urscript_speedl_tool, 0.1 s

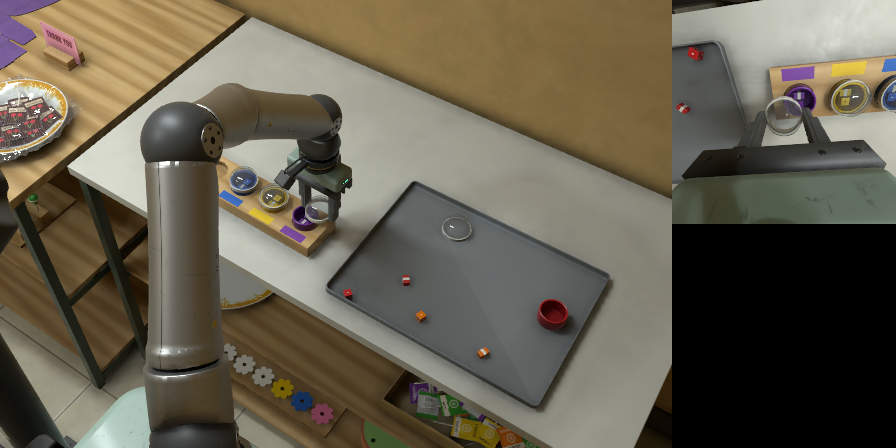R -21 1106 953, 0 100 0, -81 0 58, 51. Base. Camera 1181, 1 77 64, 100 -1 0

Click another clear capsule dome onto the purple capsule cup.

speedl(in_tool([0.026, 0.069, 0.028, 0.00, 0.00, 0.00]), a=5)
rq_move(149)
set_base([0.000, 0.000, 0.00])
